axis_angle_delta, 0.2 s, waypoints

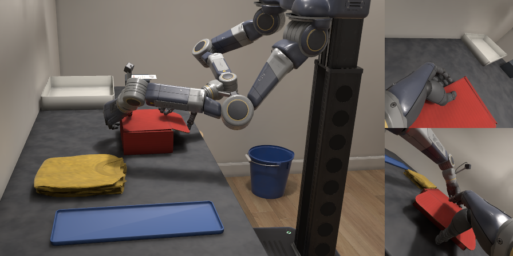R 441 44 855, 55 27 -79, 71 34 62, 96, tips 15 -13 123, 21 102 125, 4 106 125, -13 107 122, -28 104 102. L 623 24 863, -30 -77 -57, -95 20 23, 25, tips 16 -26 124, 21 -67 125, 4 -66 125, -12 -68 121, -27 -69 109. Base. Camera 550 1546 1355, -10 -94 -33, -99 10 3

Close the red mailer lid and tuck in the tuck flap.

right position: 0.1 0.0 0.2; rotation: -0.72 0.69 0.00 0.7; gripper: 9.6; thumb: 0.0 0.1 0.0; index: 0.0 0.3 -0.1; middle: 0.0 0.0 0.0; ring: 0.0 0.0 0.0; little: 0.0 0.0 0.0
left position: -0.1 0.0 -0.4; rotation: 0.92 -0.28 -0.28 0.3; gripper: 2.4; thumb: -0.7 -0.1 -0.1; index: 0.0 -0.1 0.0; middle: 0.0 0.0 0.0; little: 0.0 -0.1 0.0
base: 0.0 0.0 0.0
